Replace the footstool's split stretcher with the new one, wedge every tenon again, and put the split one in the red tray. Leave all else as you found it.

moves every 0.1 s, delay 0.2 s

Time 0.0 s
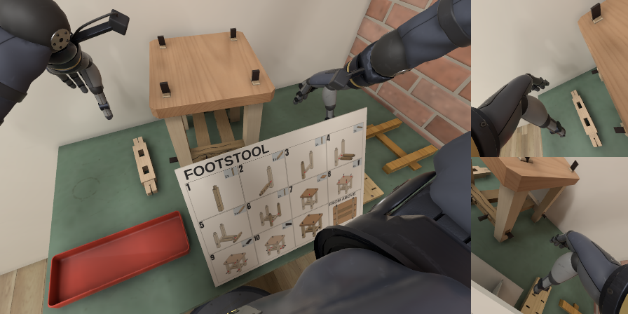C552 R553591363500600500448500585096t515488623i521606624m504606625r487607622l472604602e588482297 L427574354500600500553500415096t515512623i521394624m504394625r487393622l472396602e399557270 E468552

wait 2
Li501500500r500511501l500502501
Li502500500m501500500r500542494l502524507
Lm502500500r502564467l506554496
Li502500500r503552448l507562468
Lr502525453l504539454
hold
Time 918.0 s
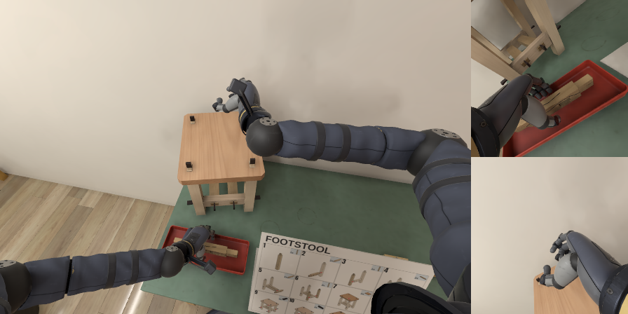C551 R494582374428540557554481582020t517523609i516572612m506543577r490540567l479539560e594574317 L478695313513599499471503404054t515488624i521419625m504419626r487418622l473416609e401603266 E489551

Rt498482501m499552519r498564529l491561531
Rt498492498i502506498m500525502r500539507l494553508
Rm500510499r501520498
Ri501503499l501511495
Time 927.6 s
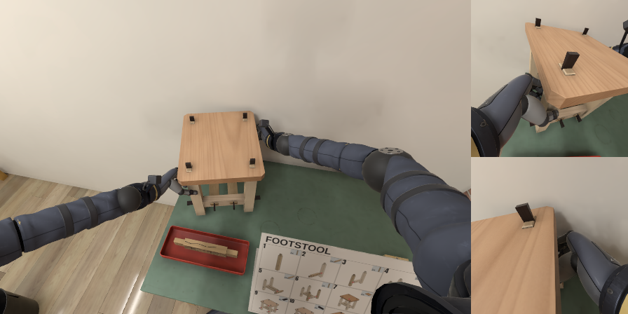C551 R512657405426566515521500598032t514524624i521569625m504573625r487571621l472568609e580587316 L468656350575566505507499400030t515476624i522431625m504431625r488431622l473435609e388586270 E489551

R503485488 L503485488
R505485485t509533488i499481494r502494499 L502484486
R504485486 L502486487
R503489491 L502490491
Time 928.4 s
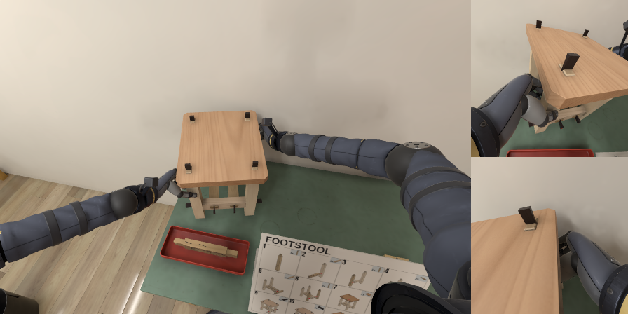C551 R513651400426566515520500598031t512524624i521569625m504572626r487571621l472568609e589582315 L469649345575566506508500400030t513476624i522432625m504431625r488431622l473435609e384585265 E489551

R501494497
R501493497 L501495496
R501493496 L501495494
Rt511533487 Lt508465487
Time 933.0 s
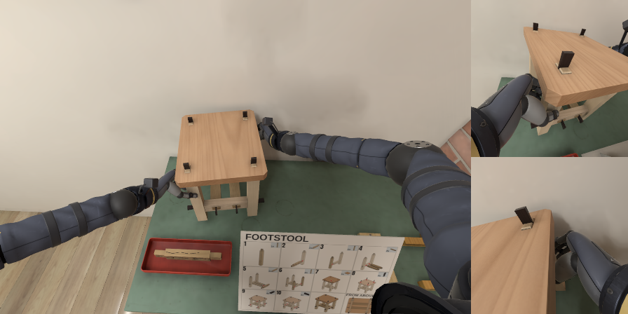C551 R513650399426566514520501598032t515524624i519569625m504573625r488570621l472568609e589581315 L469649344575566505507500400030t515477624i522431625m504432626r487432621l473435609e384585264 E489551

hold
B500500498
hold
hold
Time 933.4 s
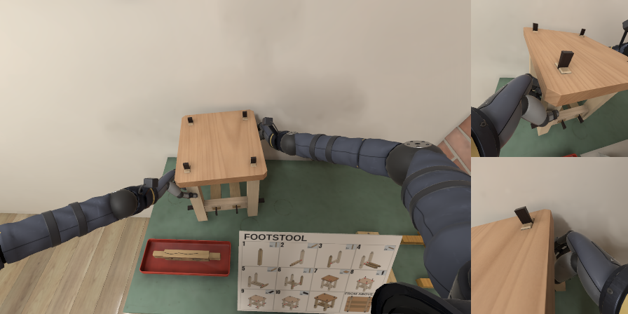C551 R513651399426566514520501598032t516524624i519570625m504572625r488570621l472568609e589581315 L469649344575566505507500400030t515477624i522431625m504432626r487432621l473435609e384585264 E489551

hold
B500500499
hold
Li498520494m500511496r501504499 B500500498
Rt511533488i501480494 B500500497
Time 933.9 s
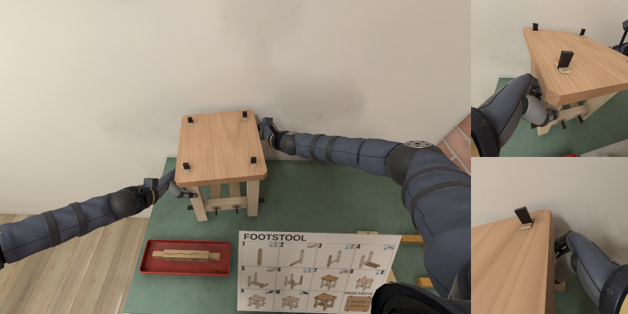C551 R513650399426566514520501598032t516524624i519570625m504572625r488570621l472568609e590581315 L469649344575566505507500400030t515477624i522431625m504432626r487432621l473435609e384585264 E489551

B500500496
B500500495
B500500495
B500500494
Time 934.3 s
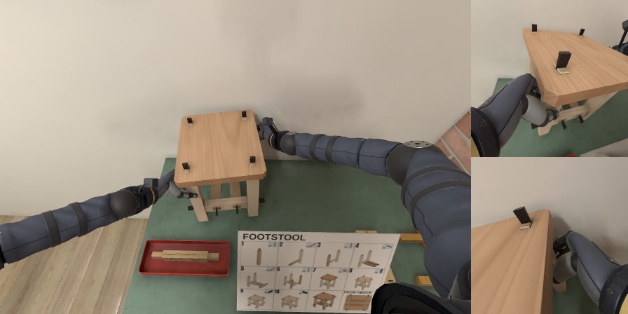C551 R513651399426566514520501598032t516524624i521570626m504573625r488570621l472568609e589581315 L469649344575566505507500400030t515476624i519431626m503432626r488432621l473435609e384585264 E489551

B500500494
Rt509533488r500495499 B500500493
B500500493
B500500492
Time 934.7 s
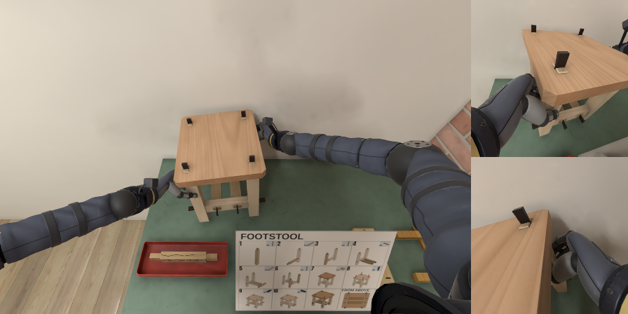C551 R513650399426566514520501598032t516524624i521570626m504573625r488570621l472568609e589581315 L469649344575566505507500400030t515476624i519431626m503432626r488432621l473435609e384585264 E489551

B500500492
B500500492
B500500492
B500500491
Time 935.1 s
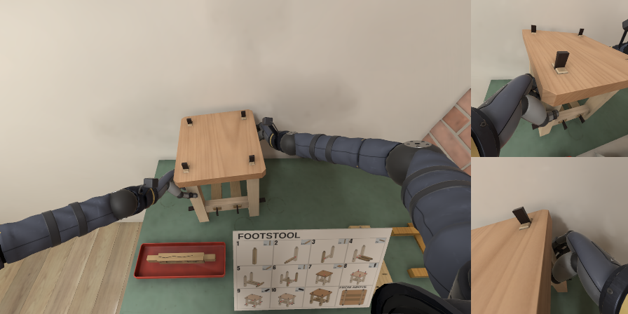C551 R513650399426566514520501598032t516524624i521570626m504573625r488570621l472568609e590581315 L469649344575566505507500400030t515476624i519431626m503432626r488432621l473435609e384585264 E489551

B500500491
B500500491
B500500491
B500500491
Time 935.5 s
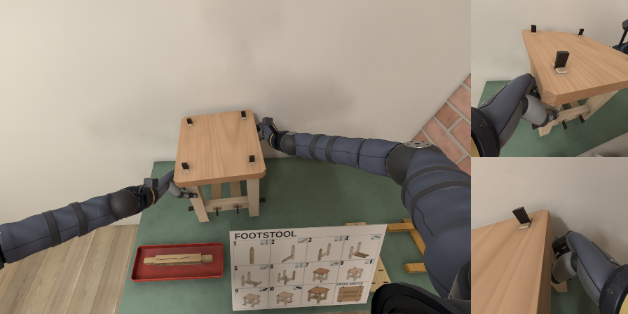C551 R513650399426566515520501598032t516524624i521570626m504573625r488570621l472568609e589581315 L469649344575566505507500400030t515476624i519431626m503432626r488432621l473435609e384585264 E489551

B500500491
Rt508533488i499479493 B500500491
B500500491
B500500492
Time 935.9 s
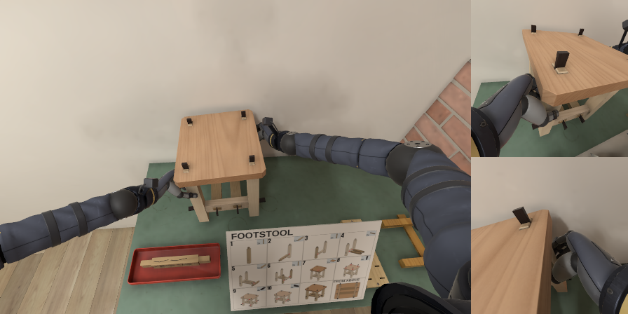C551 R513650399426566514520501598032t516524624i521570626m504573625r488570621l472568609e589581315 L469649344575566505507500400030t515476624i519431626m503432626r488432621l473435609e384585264 E489551

B500500492
Lt506465486m501511495r499503499 B500500492
B500500492
B500500493
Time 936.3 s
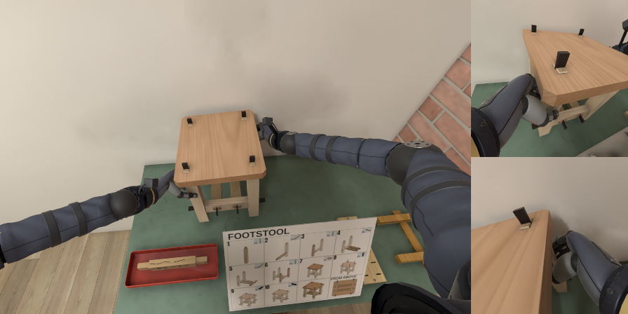C551 R513651399426566515520501598032t515524624i520570625m503573625r487570621l472568609e589581315 L469649344575566505507500400030t515476624i519431626m503432626r488432621l473435609e384585264 E489551

B500500494
B500500495
B500500495
B500500495
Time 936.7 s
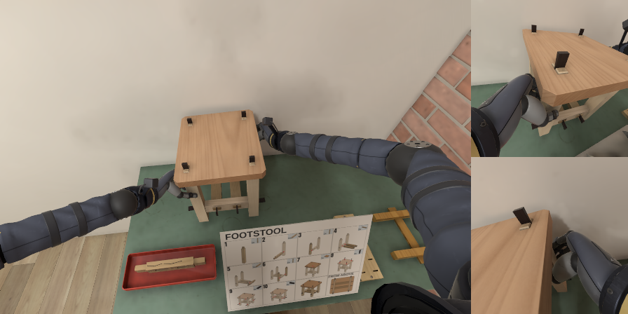C551 R513650399426566515520501598032t515524624i520570625m503573625r487570621l472568609e589581315 L469649344575566505507500400030t515476624i519431626m503431625r487432621l473435609e384585264 E489551

B500500496
B500500497
Rt507533488m500489496r501495499 B500500497
hold
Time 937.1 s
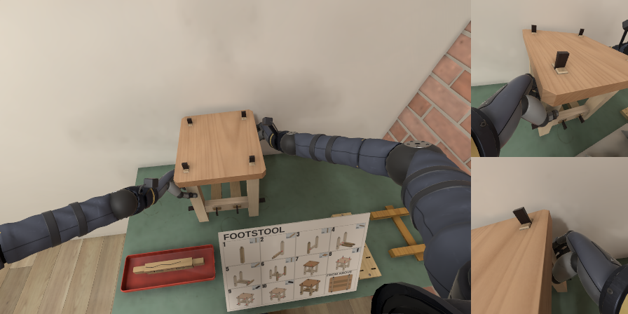C551 R513650399426566515520501598032t515524624i520570625m503573625r487570621l472568609e589581315 L469649344575566505507500400030t515476624i519431626m503431625r487432621l473435609e384585264 E489551

hold
Lt506466487i501521493
B500500498
B500500495
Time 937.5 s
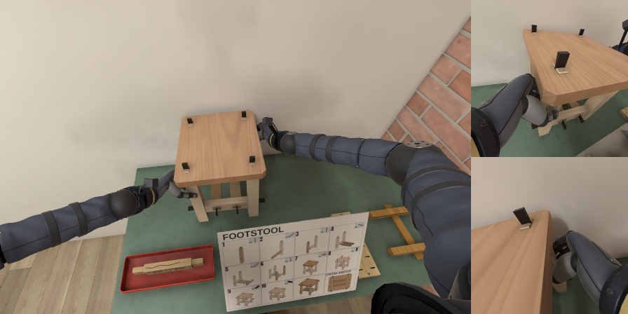C551 R513651399426566515520501598032t515524624i520570625m503572625r487570621l472568609e589581315 L469649344575566505507500400030t515476624i519431626m503431625r487432621l473435609e384585264 E489551

B500500492
B500500489
B500500487
B500500485
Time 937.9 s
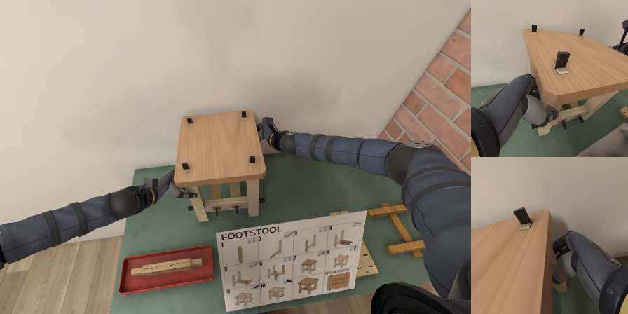C551 R513650399426566515520501598032t515524624i520570625m503572625r487570621l472568609e589581315 L469649344575566505507500400030t514476624i520431626m503431625r487432621l473435609e384585264 E489551

B500500484
B500500483
B500500483
B500500484
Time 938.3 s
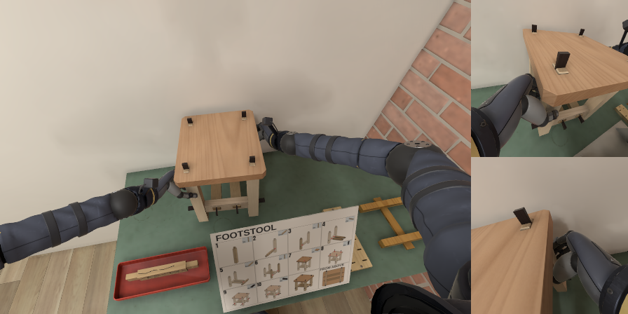C551 R513650399426566515520501598032t515524624i520570625m503572625r487570621l472568609e589581315 L469649344575566505507500400030t514476624i520431626m503431625r487432621l473435609e384585264 E489551

B500500485
B500500487
B500500489
B500500492
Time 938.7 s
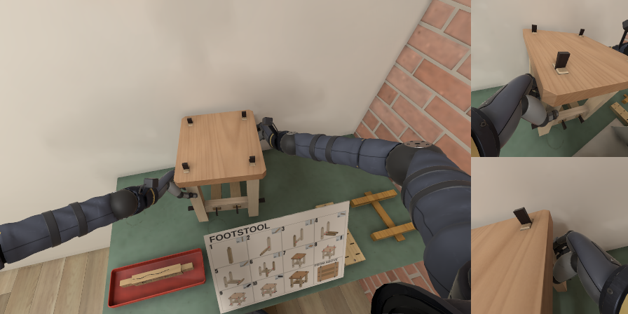C551 R513651399426566515520501598032t515524624i520570625m503572625r487570621l472568609e589581315 L469649344575566505507500400030t514476624i520431626m503431625r487432621l473435609e384585264 E489551

B500500494
hold
hold
hold
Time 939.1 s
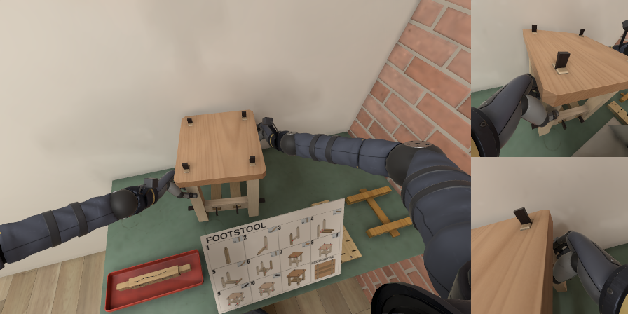C551 R513650399426566515520501598032t515524624i520570625m503572625r487570621l472568609e589581315 L469649344575566505507500400030t514476624i520431626m503431625r487432621l473435609e384585264 E489551

R504495498501500501500 L504495497501500501500
R508495499502500503500t507532489 L508495497502499502500
R511496499503500503500 L511496498503499503500
R510497499503500503500 L510497498503499503500
R508498499503500503500 L509498498502499502500
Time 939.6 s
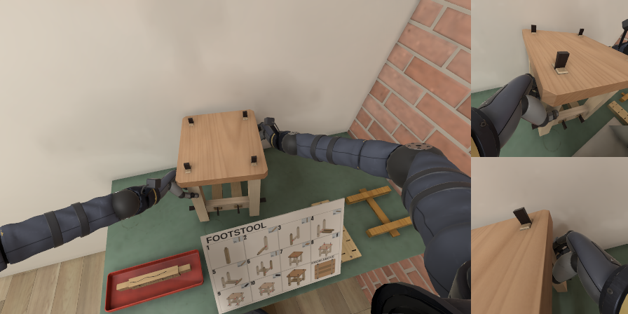C551 R514650400425564515520500598032t515524624i520570625m503572625r487570621l472568609e591582313 L471649344574567506508501400030t515476624i520431626m503431625r487432621l473435609e385586264 E489551

R507500499502500503500 L507500497502499502500
R506500499502500502500 L506501497502499502500
R505500499502500502500 L506501497502499502500
R504498498
